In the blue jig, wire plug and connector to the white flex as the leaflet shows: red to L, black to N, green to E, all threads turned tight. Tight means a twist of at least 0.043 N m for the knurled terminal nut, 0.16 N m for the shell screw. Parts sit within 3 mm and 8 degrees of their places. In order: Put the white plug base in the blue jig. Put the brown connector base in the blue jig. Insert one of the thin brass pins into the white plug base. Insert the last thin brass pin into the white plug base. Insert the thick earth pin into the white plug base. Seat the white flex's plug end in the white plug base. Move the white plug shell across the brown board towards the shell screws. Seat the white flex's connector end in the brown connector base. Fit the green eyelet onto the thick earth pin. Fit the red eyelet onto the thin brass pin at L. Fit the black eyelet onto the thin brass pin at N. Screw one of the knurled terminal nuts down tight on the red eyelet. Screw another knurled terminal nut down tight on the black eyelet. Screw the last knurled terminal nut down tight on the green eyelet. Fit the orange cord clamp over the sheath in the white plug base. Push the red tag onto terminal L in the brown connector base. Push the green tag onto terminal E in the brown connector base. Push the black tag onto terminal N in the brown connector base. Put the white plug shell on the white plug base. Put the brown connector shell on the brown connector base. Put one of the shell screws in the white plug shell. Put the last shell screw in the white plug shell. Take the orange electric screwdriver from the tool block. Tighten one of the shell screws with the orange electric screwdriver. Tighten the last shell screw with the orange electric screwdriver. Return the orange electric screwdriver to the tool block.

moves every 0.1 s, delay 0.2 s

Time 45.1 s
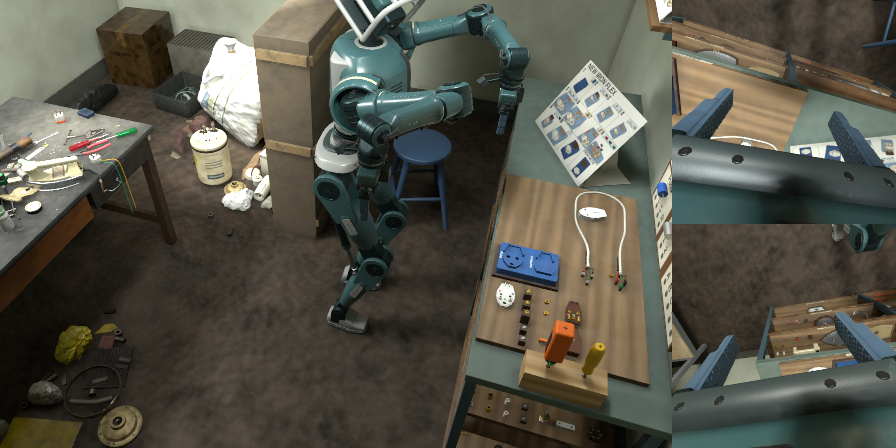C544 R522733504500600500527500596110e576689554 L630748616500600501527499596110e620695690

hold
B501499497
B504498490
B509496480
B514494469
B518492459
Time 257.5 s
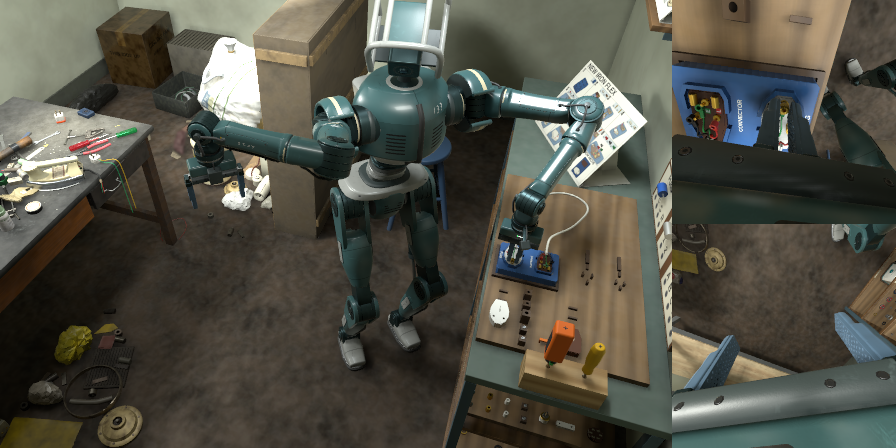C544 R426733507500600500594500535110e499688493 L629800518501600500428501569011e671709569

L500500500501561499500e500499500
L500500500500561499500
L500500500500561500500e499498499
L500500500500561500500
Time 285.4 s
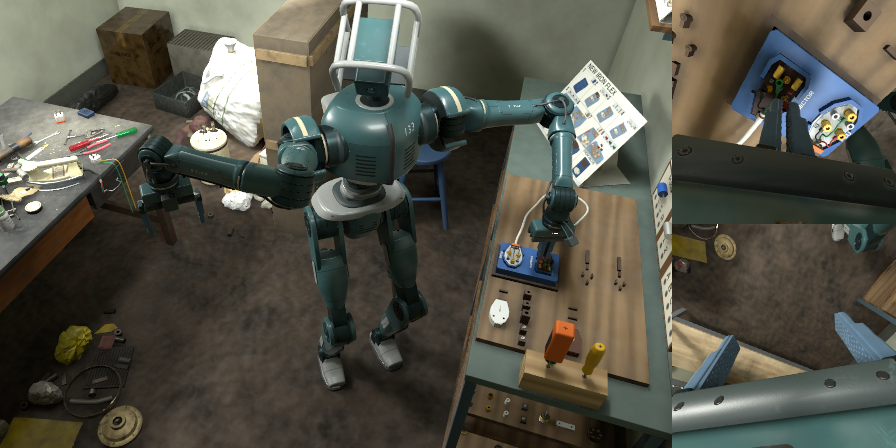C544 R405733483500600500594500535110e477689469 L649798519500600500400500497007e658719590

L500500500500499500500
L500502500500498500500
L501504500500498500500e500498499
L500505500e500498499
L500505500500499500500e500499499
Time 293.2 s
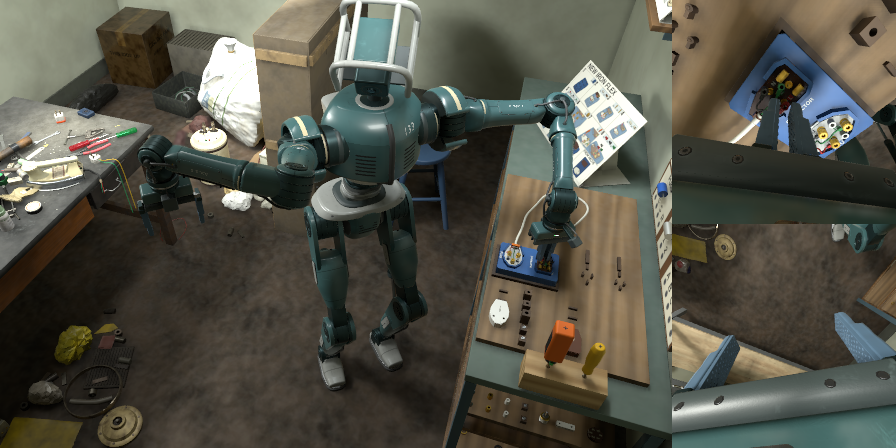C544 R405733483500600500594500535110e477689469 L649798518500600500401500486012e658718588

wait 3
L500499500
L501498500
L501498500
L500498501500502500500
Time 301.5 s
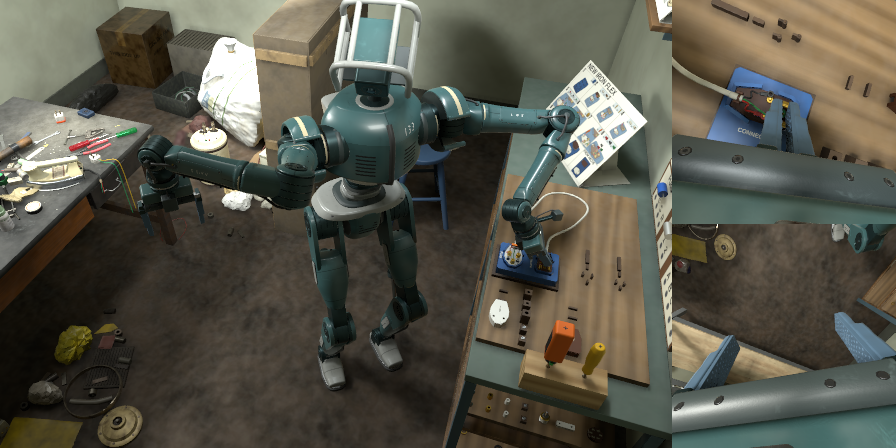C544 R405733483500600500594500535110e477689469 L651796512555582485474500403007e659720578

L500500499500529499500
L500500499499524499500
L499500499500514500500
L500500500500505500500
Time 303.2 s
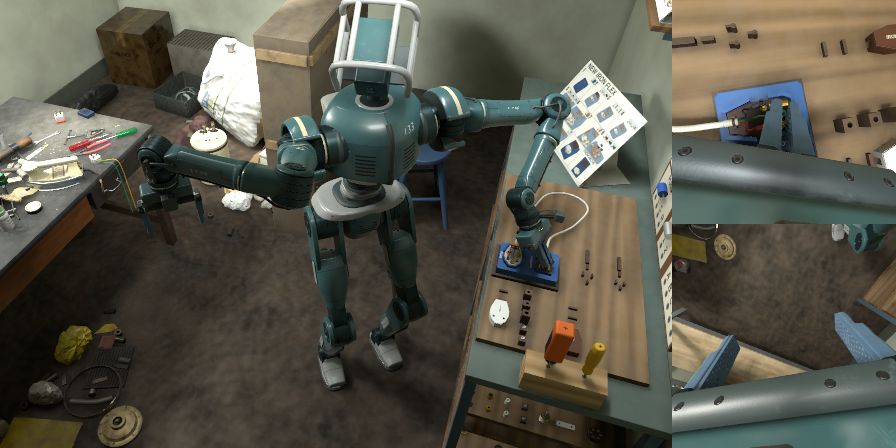C544 R405733483501600500594500535110e477689469 L651799512544581462435500424007e658722593

hold
L501502501
L501500501501500501510
L500500501501500501504
L500500500
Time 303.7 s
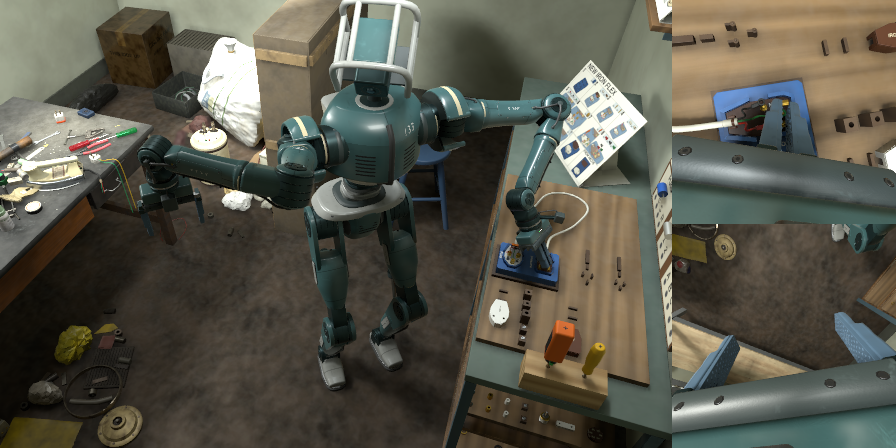C544 R405733483500600500594500535110e477689469 L651799512543582462434500424015e658722593

hold
hold
hold
L500495500
L501490501501499501500
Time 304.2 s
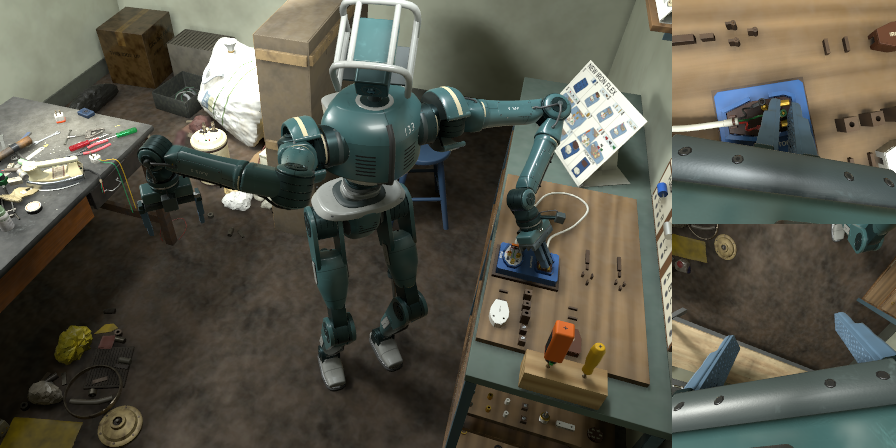C544 R405733483500600500594500535110e477689469 L651799512543582463434500424011e658722593

L503492504506495510500
L505497508512490521500
L507500510517486528500
L506500510519484530500
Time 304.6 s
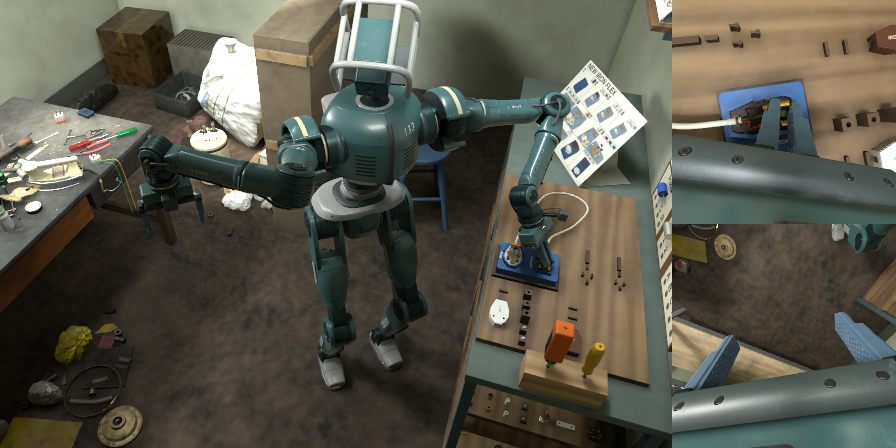C544 R405733483500600500594500535110e477689469 L652796513537588470438498421011e658720595

L503500508516487525500
L501500505511491516500
L500500503506496508500
hold
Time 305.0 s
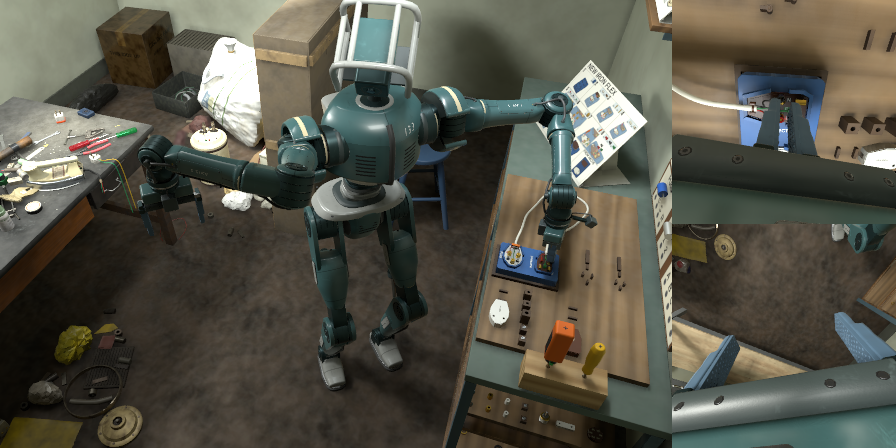C544 R405733483500600500594500535110e477689469 L655796516504600496456499410011e658719589

hold
hold
L505503498
L510506495500501500500
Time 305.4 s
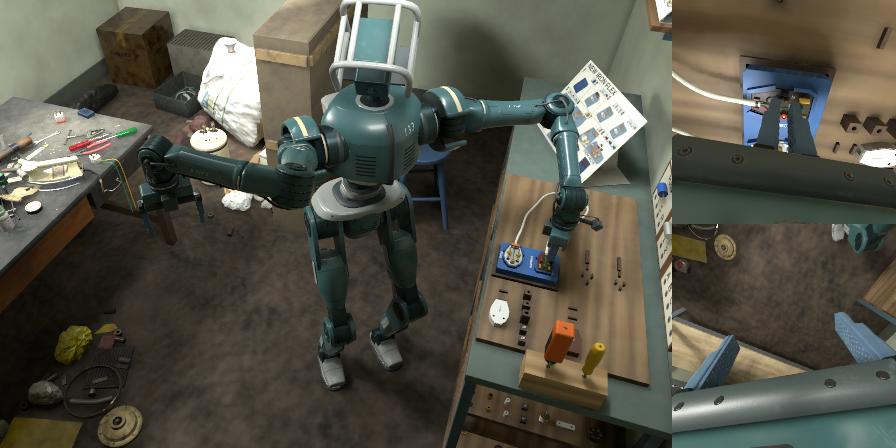C544 R405733483500600500594500535110e477689469 L654796517500600500458500409011e658719589

L508507496
L504507498
L501507500
L500506500
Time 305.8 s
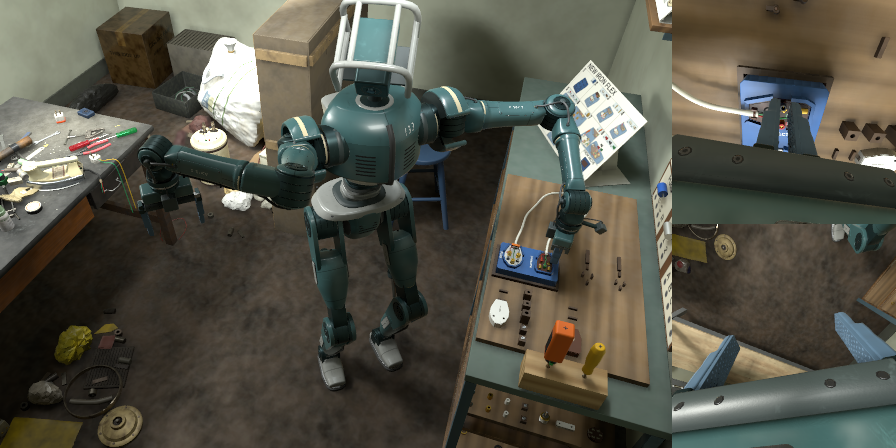C544 R405733483500600500594500535110e477689469 L657798515500600500457500410011e659719587

hold
L500501500
hold
hold
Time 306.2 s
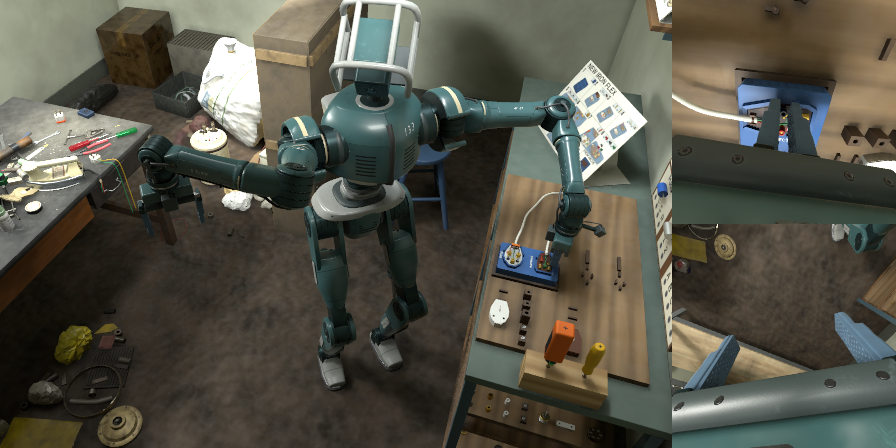C544 R405733483500600500594500535110e477689469 L657800515500600500457500410011e659720586

L500500500500500500489
hold
hold
hold
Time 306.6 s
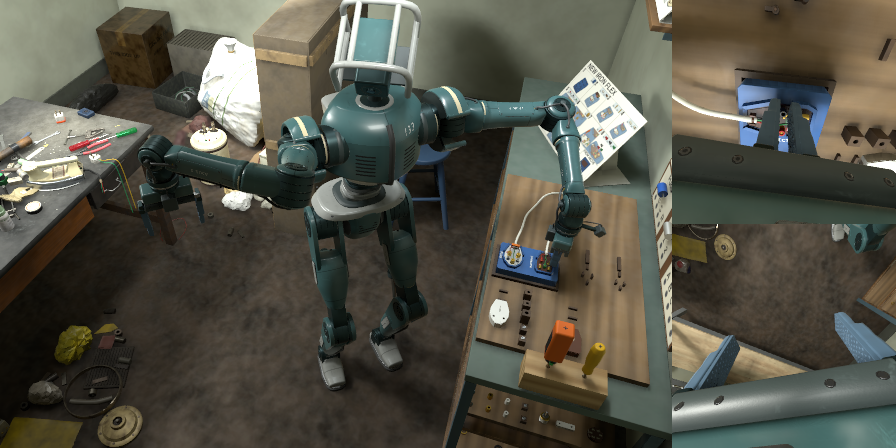C544 R405733483500600500594500535110e477689469 L657800516500600500457500410008e659720586

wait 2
L500496500
L500492500
L500493499
L500496499500502500500
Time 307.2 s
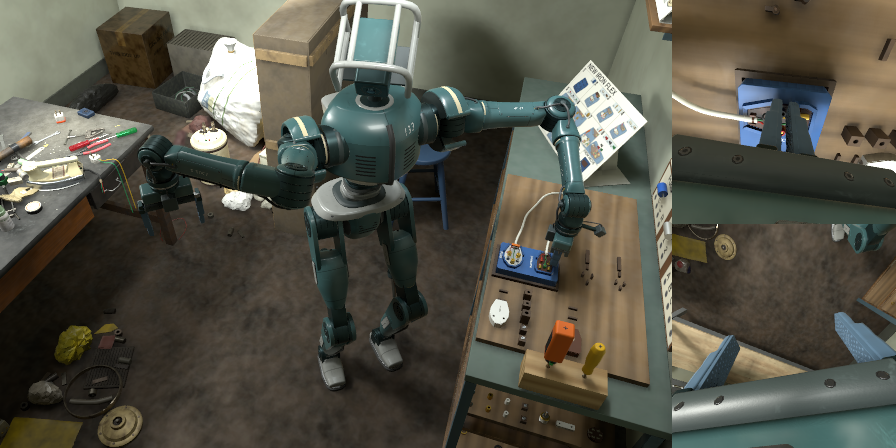C544 R405733483500600500594500535110e477689469 L657799515500600500457500410007e659719587

L499499500500509500500
L497500500500516500500
L496500500500519499500
L496500500500517499500
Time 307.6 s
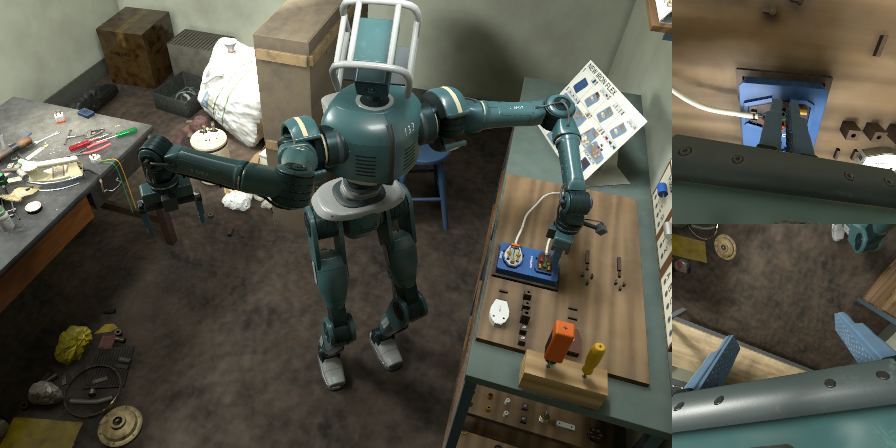C544 R405733483500600500594500535110e477689469 L657798515500600500450500414007e659719587

L497500500500510500500
hold
L500500500500501500500
hold
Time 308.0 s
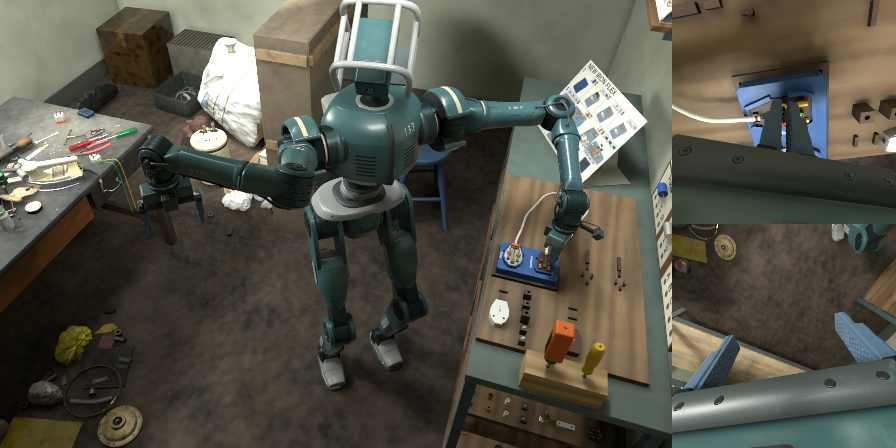C544 R405733483500600500594500535110e477689469 L656798515500600499434500425007e659719587

hold
hold
L500501500
L500503500
L500505500500499500500
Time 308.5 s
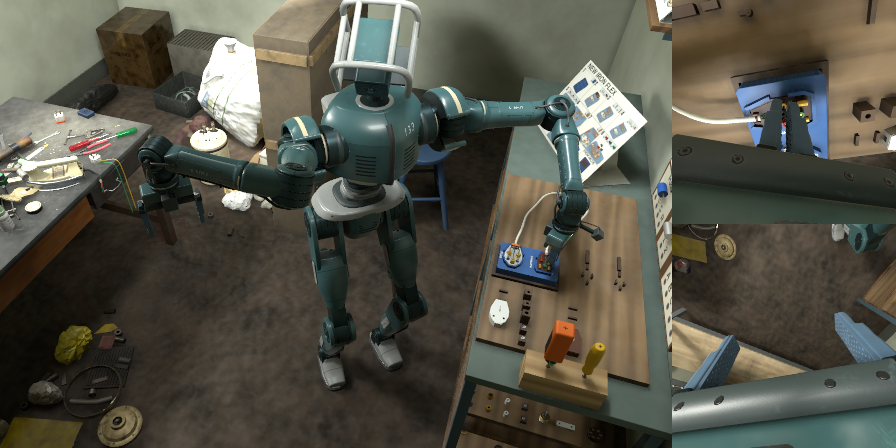C544 R405733483500600500594500535110e477689469 L656798515500600500433500426007e659719587

L500505500
L500505501
L500506501
L500508501
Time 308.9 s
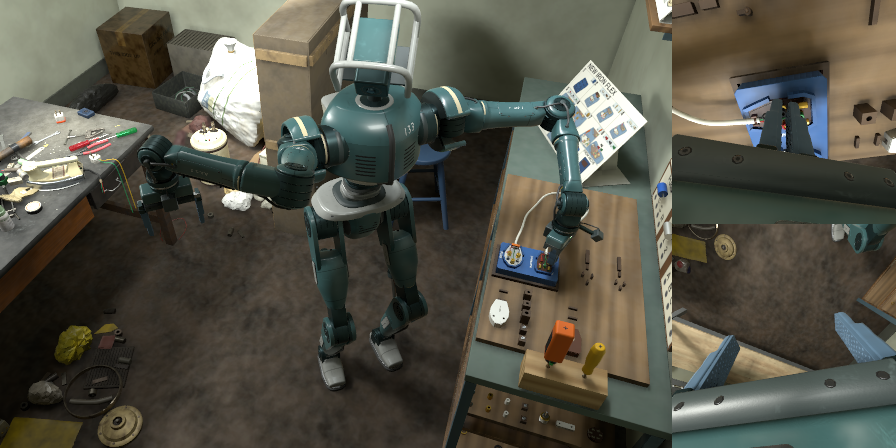C544 R405733483500600500594500535110e477689469 L656799515500600499434500425007e659720586

L500508500
hold
L500505501
hold
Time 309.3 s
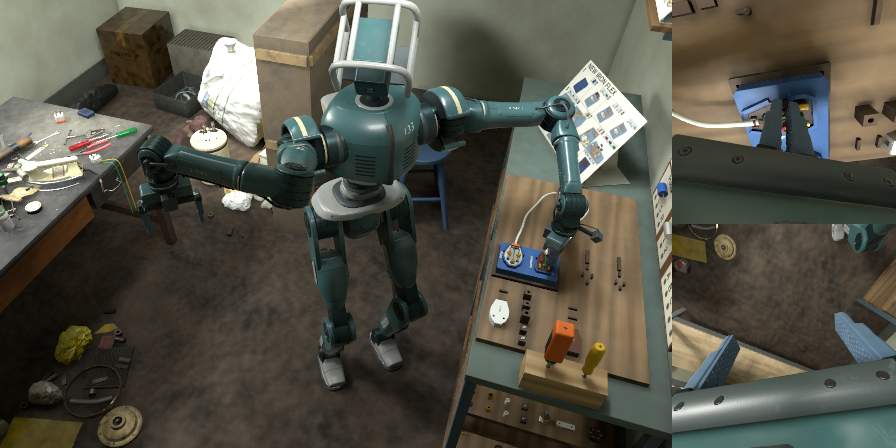C544 R405733483500600500594500535110e477689469 L656801515500600499434500425007e659720586

hold
L500502501
L500500501501500500510
L500500501501500500504
L500500500
hold
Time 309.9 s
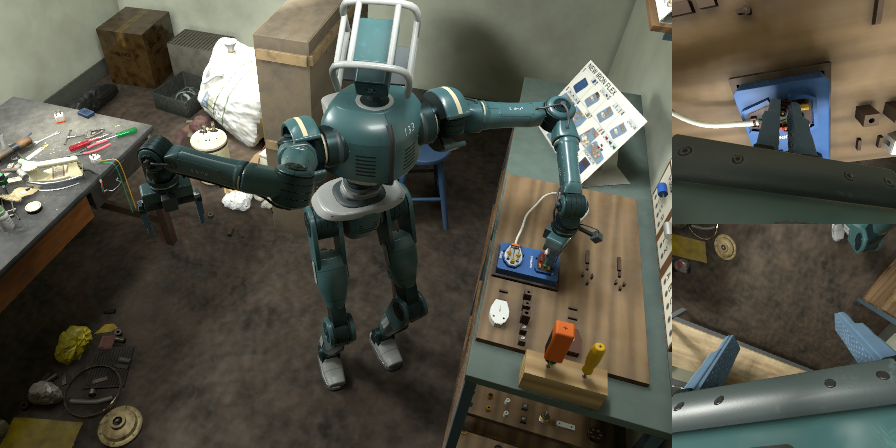C544 R405733483500600500594500535110e477689469 L656801516500600500434500425017e659720586

hold
hold
hold
hold
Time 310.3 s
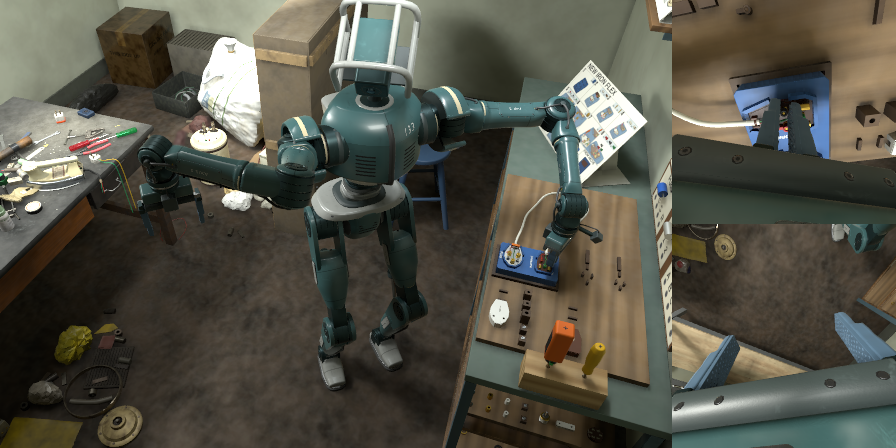C544 R405733483500600500594500535110e477689469 L656801515500600500434500425011e659720586

L500490500
L498481498500502500540
L486483487500511500540e499493489
L473491476500521500540e501493476
L465496469500527500535e499494463
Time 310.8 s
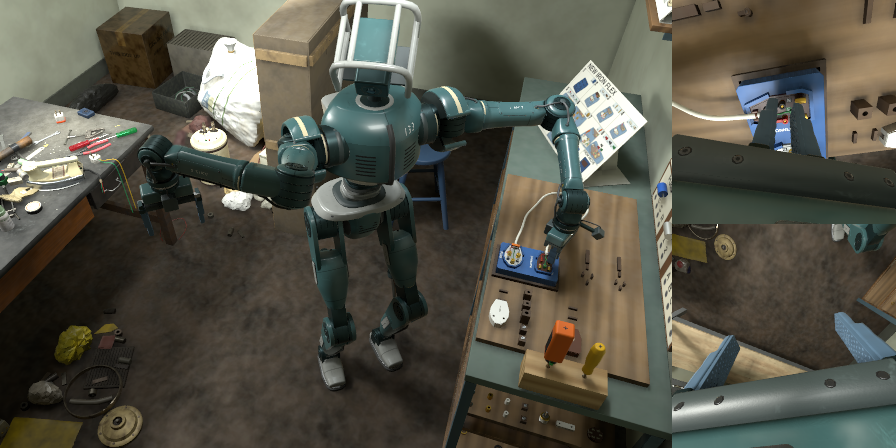C544 R405733483500600500594500535110e477689469 L654795513500600500429500429025e659719585

L462499467500529500500
L461500466500529500500
L461500466500529500500
L462500466500529500500
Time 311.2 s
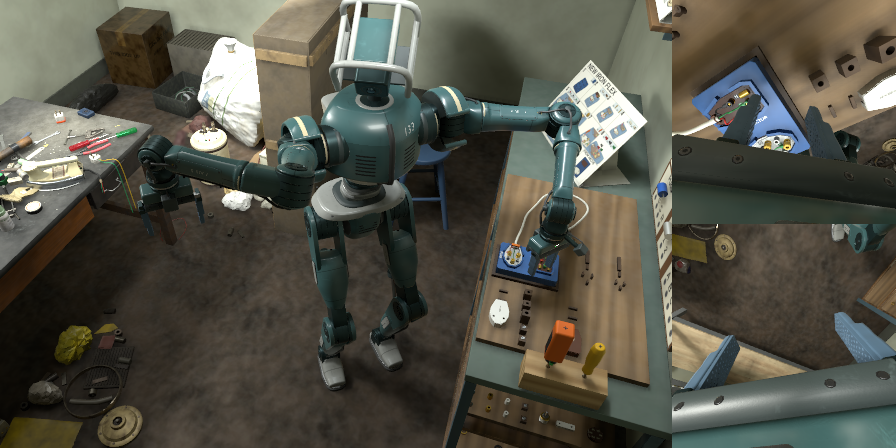C544 R405733483500600500594500535110e477689469 L638794500500600500407500464060e658717569

L461500466500530500500
L461500467500529500500e483499456
L463501468500528500500e482498460
L470507473500523500500
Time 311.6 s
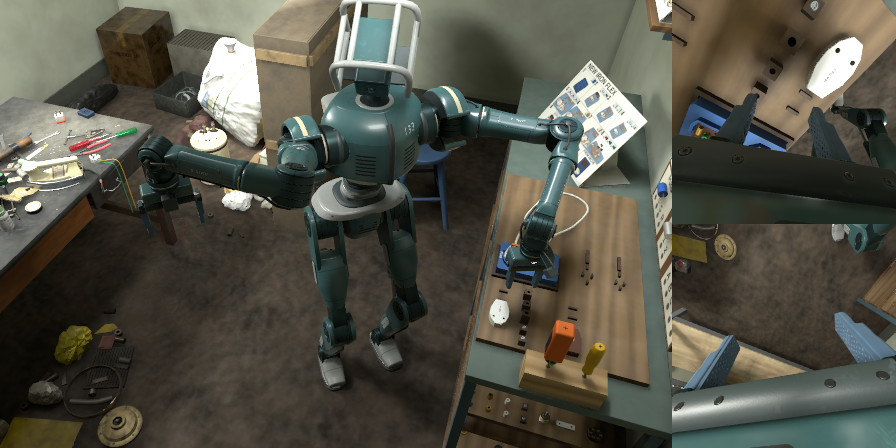C544 R405733483500600500594500535110e477689469 L622794485500600500400500507060e652717550

L478513481499517500500
L488518490499509500500
L497518497
L500515500
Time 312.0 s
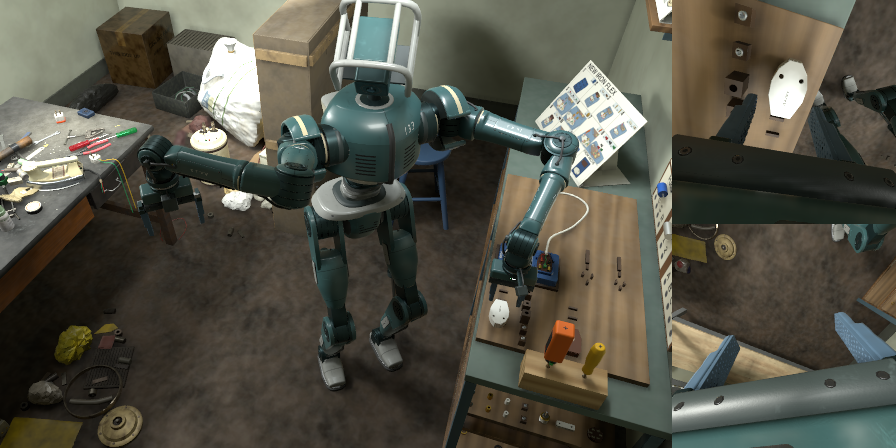C544 R405733483500600500594500535110e477688469 L612799477500600500405500532060e646719539

L501511500
L500506500
hold
hold
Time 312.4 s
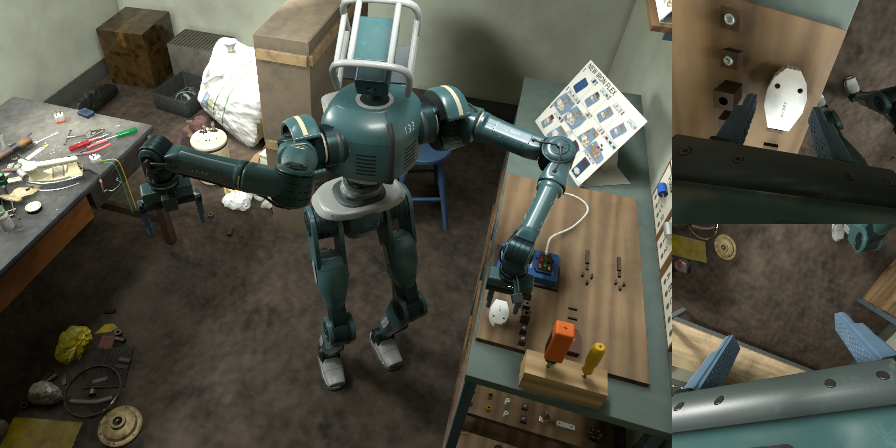C544 R405733483500600500594500535110e477688469 L612804477500600500405500532060e646721538

hold
L500506500
L500513501
L500515501
L500512500
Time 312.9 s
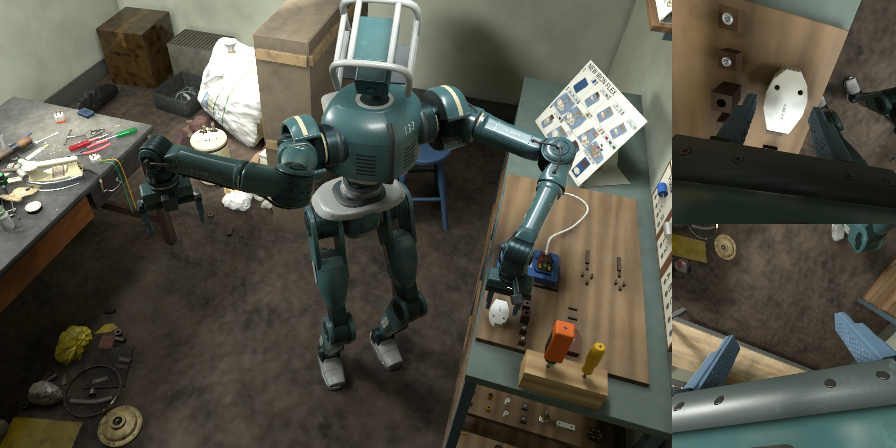C544 R405733483500600500594500535110e477688469 L612807477500600500405500532060e645723538

L499507500
hold
hold
L500500500500500500460
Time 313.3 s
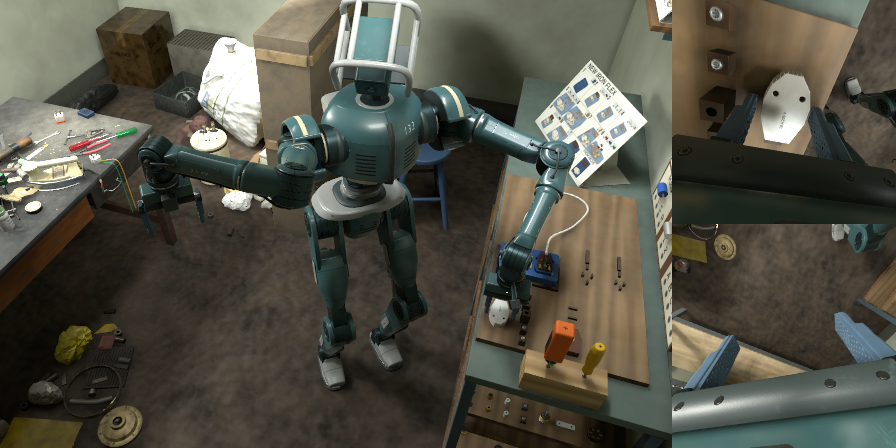C544 R405733483500600500594500535110e477688469 L612810477500600500405500532060e645724537

L500500500500500500460
L500500500500500500460
L500500500500500500460
L500500500500500500490
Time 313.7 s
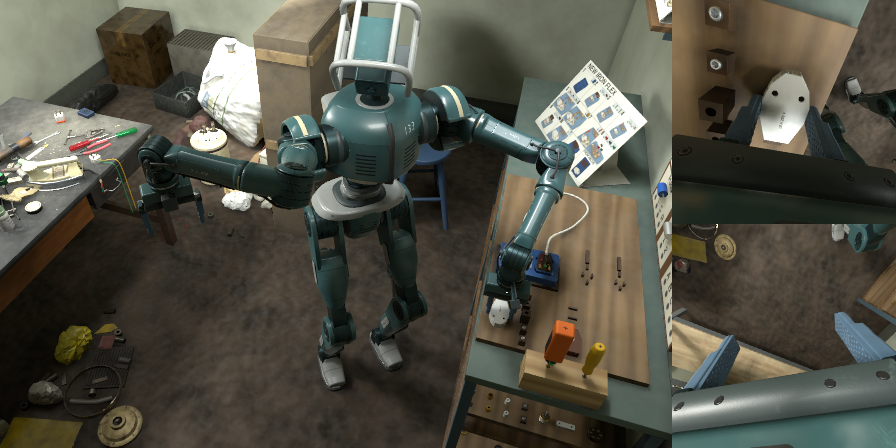C544 R405733483500600500594500535110e477688469 L612810477500600500405500532050e645724537

L500500500500500500490
L500500500500500500490
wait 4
L500490500
L500479500
L500468501
L501463504
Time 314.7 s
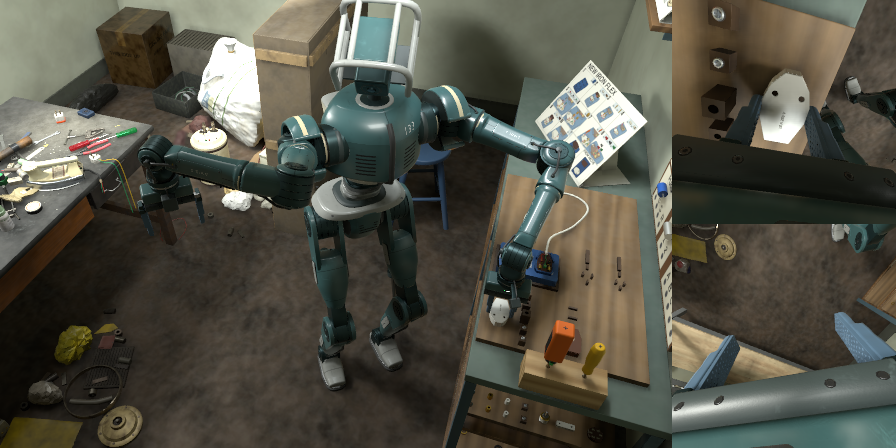C544 R405733483500600500594500535110e477688469 L612806477500600500405500532049e646722538

L504464514e510479517
L506471526
L509483538
L511493546501501500500
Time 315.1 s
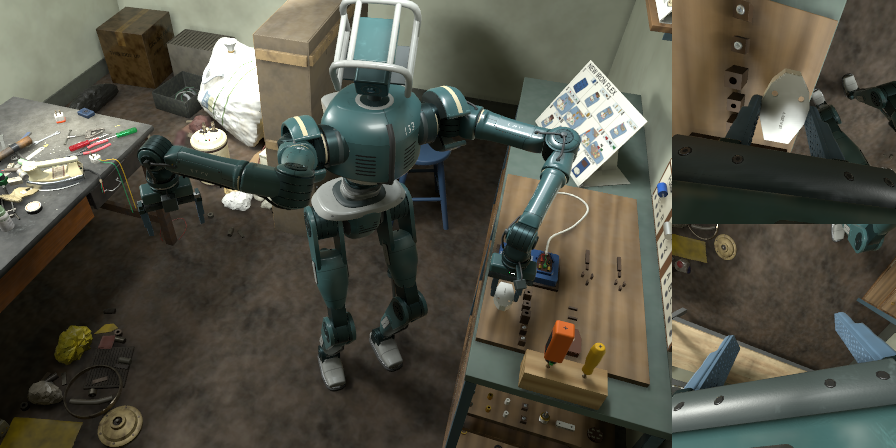C544 R405733483500600500594500535110e477689469 L614790485500600499405501532049e650715545

L513500550
L512501549
L512501549
L512500548
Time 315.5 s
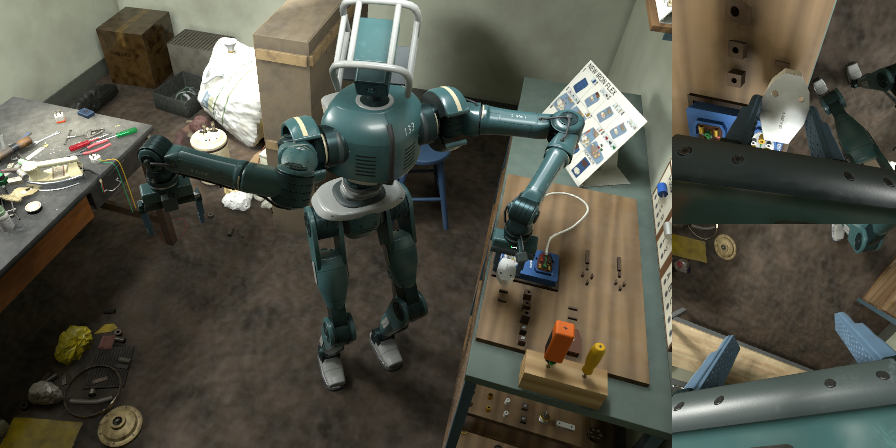C544 R405733483500600500594500535110e477689469 L619790505500600500406500533049e657715564

L512500547500501500500
L510501543
L507505531
L504509518501500499500
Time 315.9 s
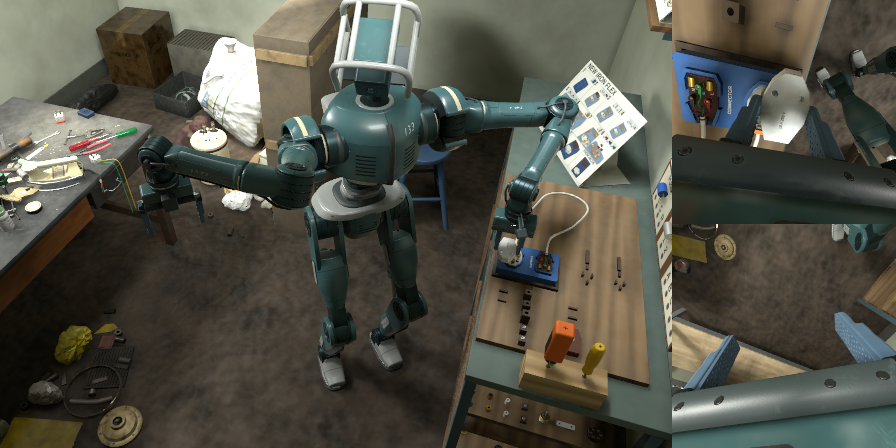C544 R405733483500600500594500535110e477689469 L623790524500600499406500534049e659718587

L502511507
L501510502
L501506500
L500502500
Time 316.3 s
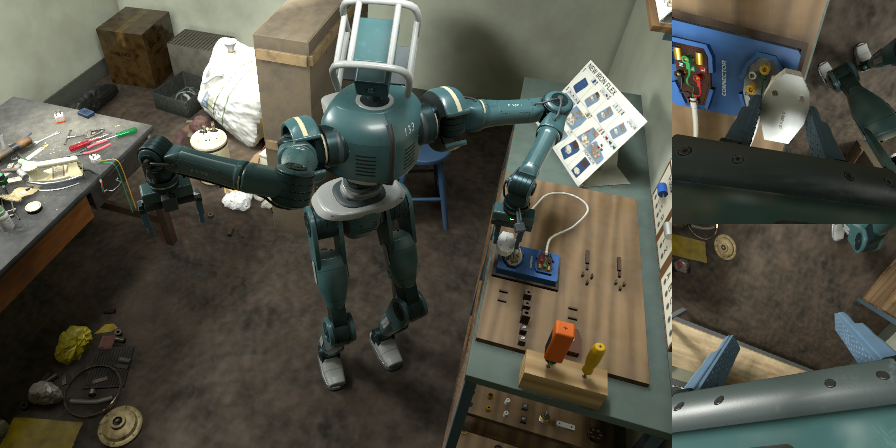C544 R405733483500600500594500535110e477689469 L624794527501600500406501534049e658719591

hold
hold
L507500498
L515500495
L518500494
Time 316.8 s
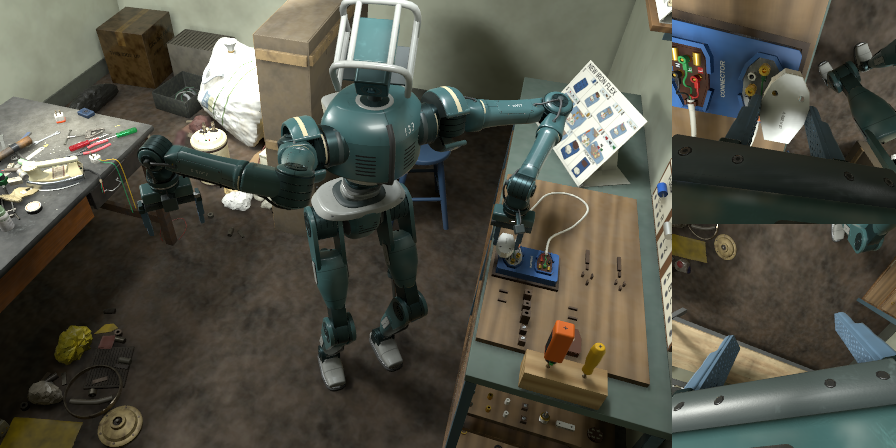C544 R405733483500600500594500535110e477689469 L624794527501600500406501534049e658719591

L516502495
L509505497
L503508499
L500509500
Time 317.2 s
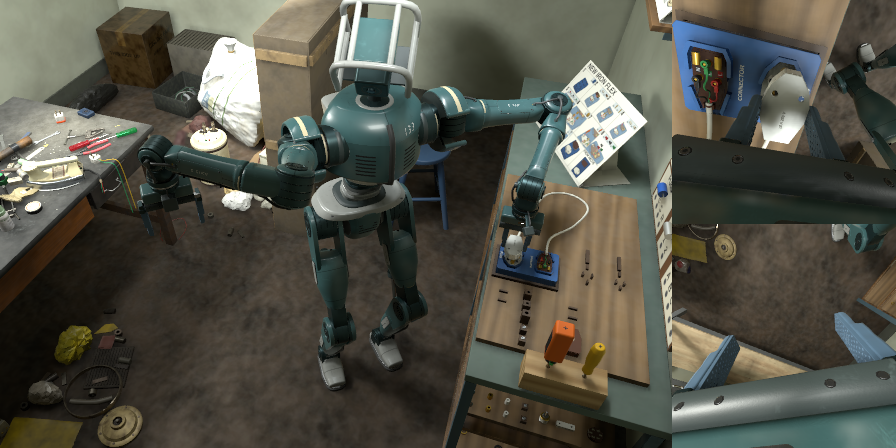C544 R405733483500600500594500535110e477689469 L631795525501600500406501534049e658720592

L500508500
L500507500
L500506500
L500505499e501498497
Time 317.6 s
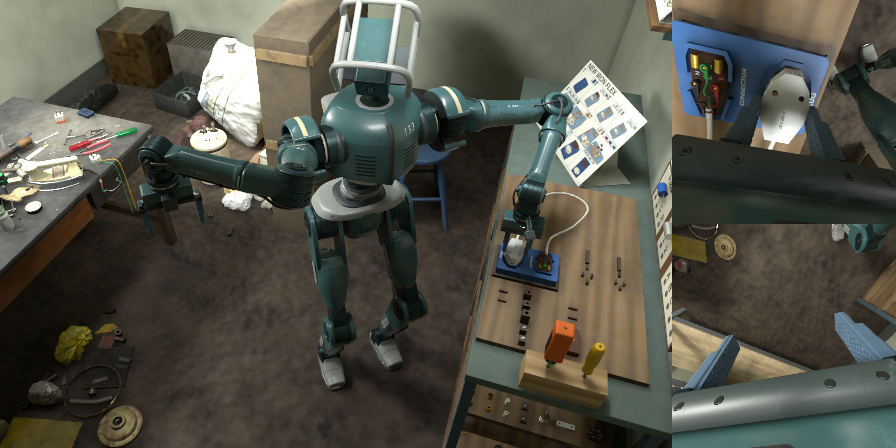C544 R405733483500600500594500535110e477689469 L631798525501600500406501534049e658720591

L500504499e501498497
Le501499498
hold
hold
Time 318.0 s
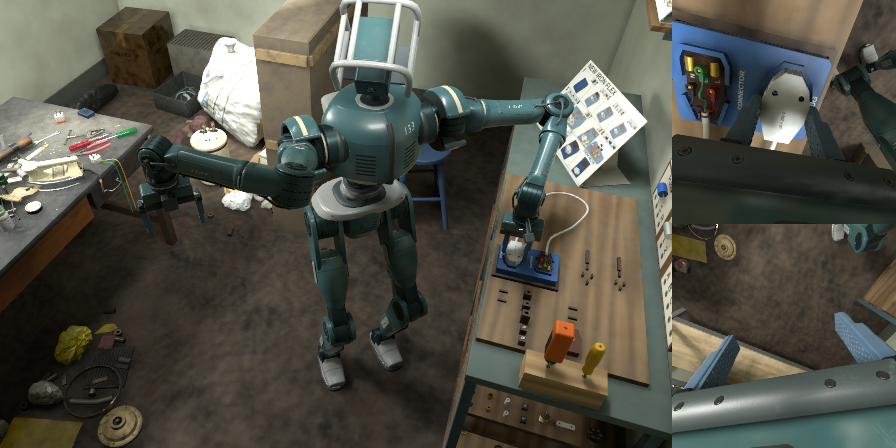C544 R405733483500600500594500535110e477689469 L631800525501600500406501534049e658720590

hold
L500504500
L500506501
L501508501
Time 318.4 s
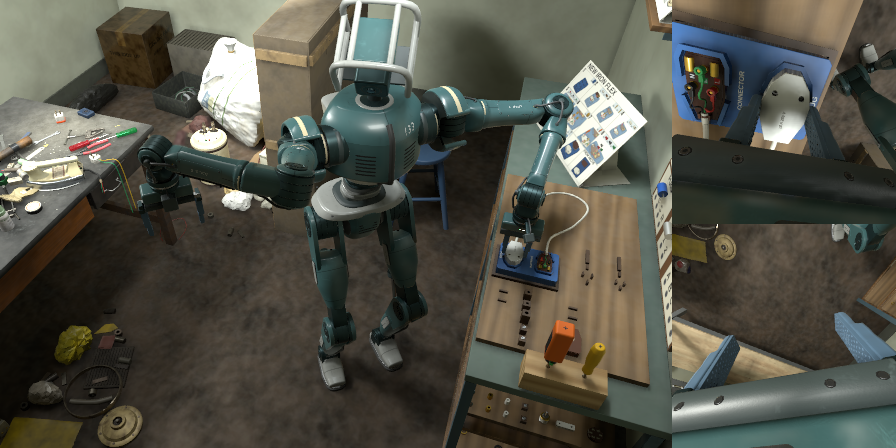C544 R405733483500600500594500535110e477689469 L631800525501600500406501534049e658720590

L501510501
L501510501
hold
hold
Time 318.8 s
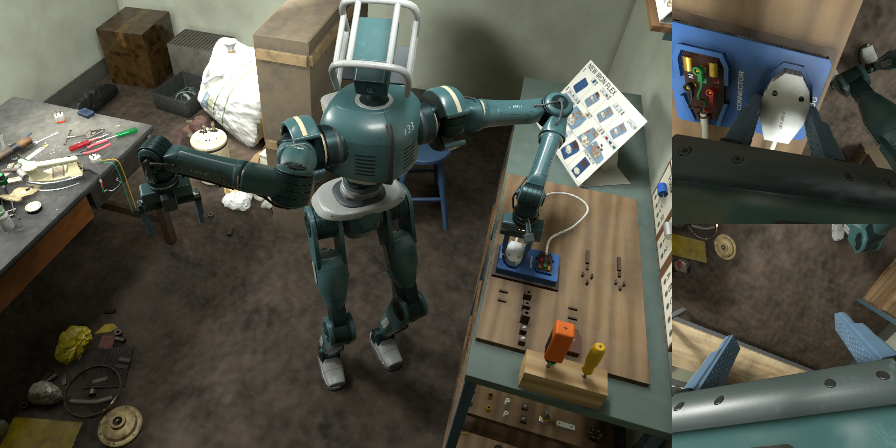C544 R404733483501600500594500535110e477689469 L631801525500600499406500534049e658720590

L501505501
L501501501500500500510
L501500501500500500508
hold
L499499500
hold
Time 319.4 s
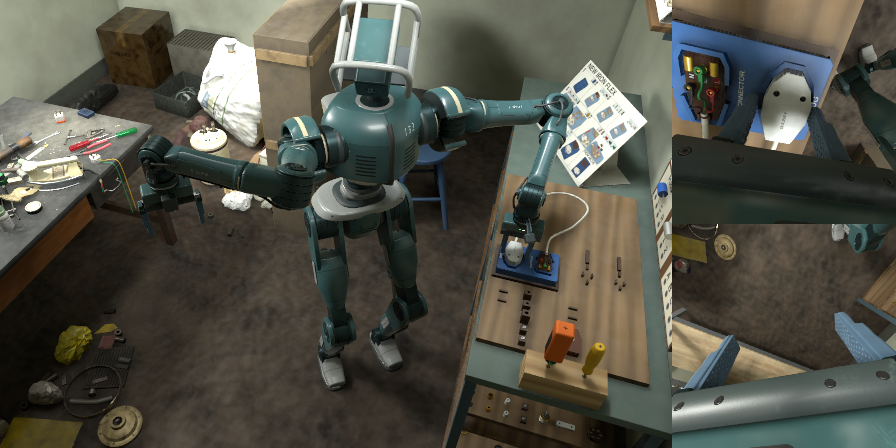C544 R405733483500600500594500535110e477689469 L631801525500600500406500534057e658720591

hold
hold
L500493500
L500486500
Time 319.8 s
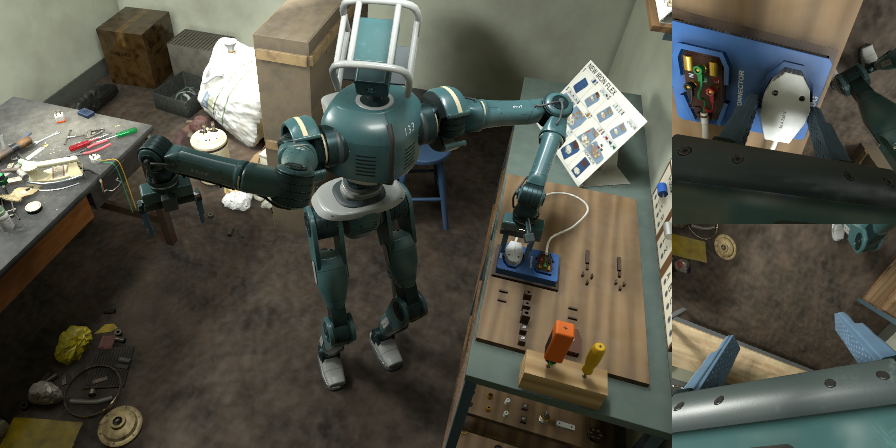C544 R405733483500600500594500535110e477689469 L631800525500600500406500534057e658720591

L500480500
L500478500
L500482500
L500488500
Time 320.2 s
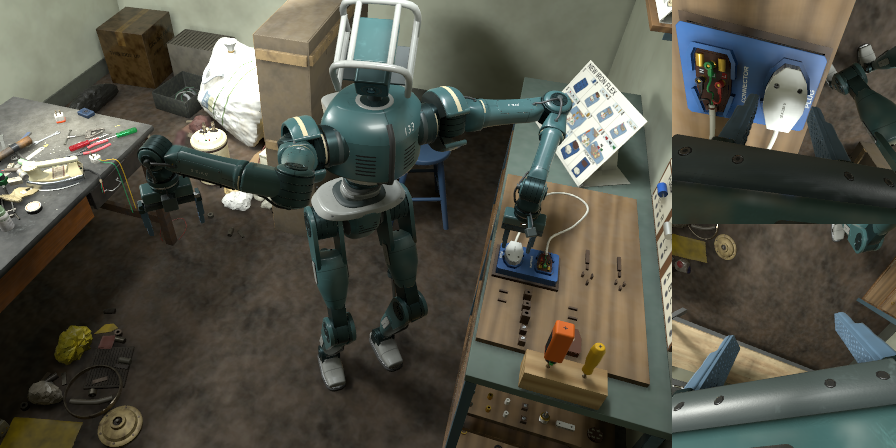C544 R405733483500600500594500535110e477689469 L631792525500600499406500534057e658719593

hold
L500498500
hold
L500500500
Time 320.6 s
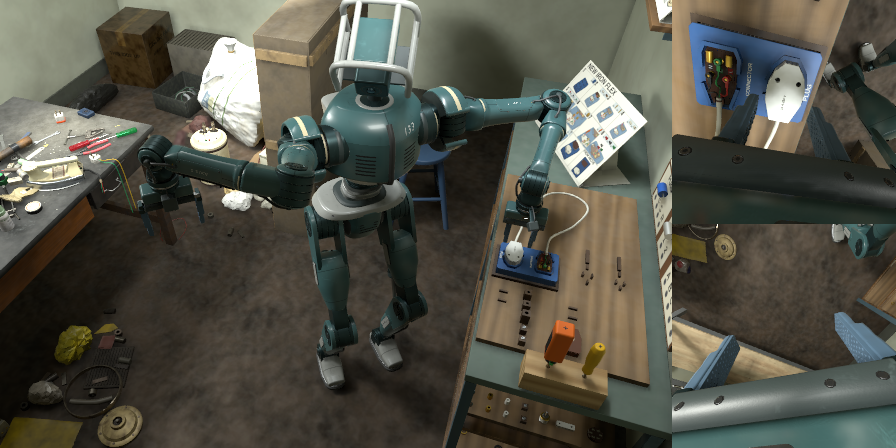C544 R405733483500600500594500535110e477689469 L631790525500600500406500534057e658719594

hold
B504495500
B511487501
B516481501
B517480501
B512486501
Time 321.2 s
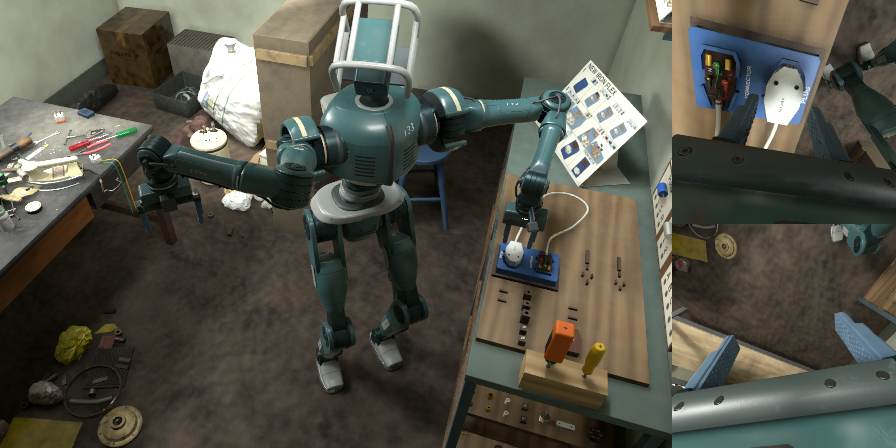C544 R402733478500600500594500535110e475689464 L628790520500600499406500534057e655719589

hold
hold
hold
hold
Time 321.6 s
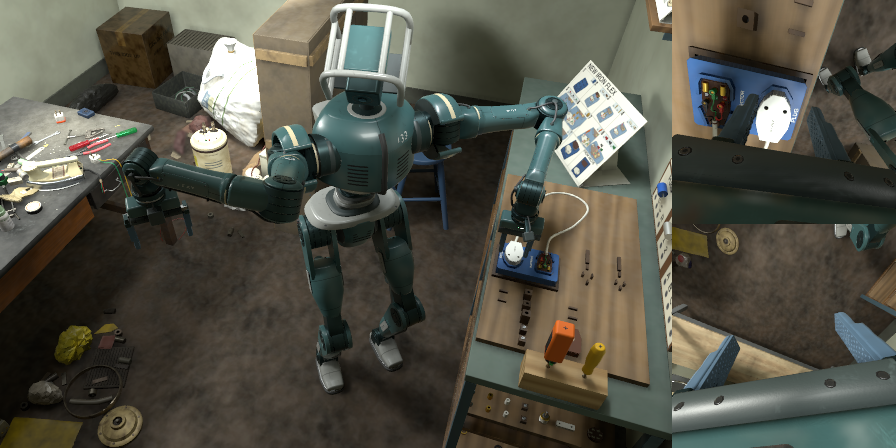C544 R400733473501600500593499536110e473689460 L626790516500600500406500533057e653719585

hold
hold
hold
L504501491499500500500
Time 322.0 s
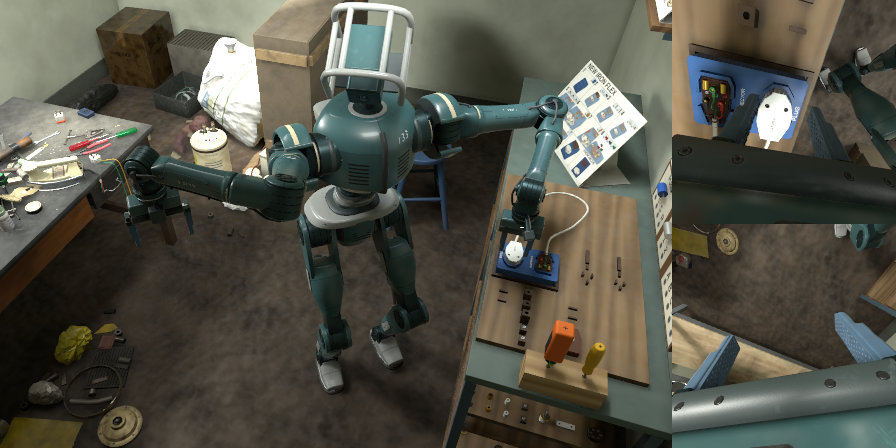C544 R400733473500600500593500535110e473689460 L626790516500600500406500533057e653719585

L508501481498501501500
L512502469498501501500
L516503461497501502496
L518504456496502502500
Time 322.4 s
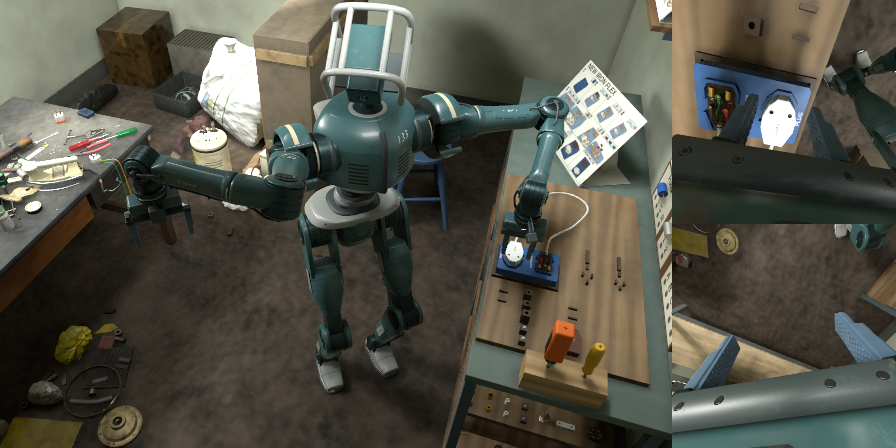C544 R400733473500600500593500536110e473689460 L629790509499600497406500534057e653718580

L519504454496502502500
L519503454496502501500e498497466
L520503454495501501500e497499467
L520503454495501501500e495501467
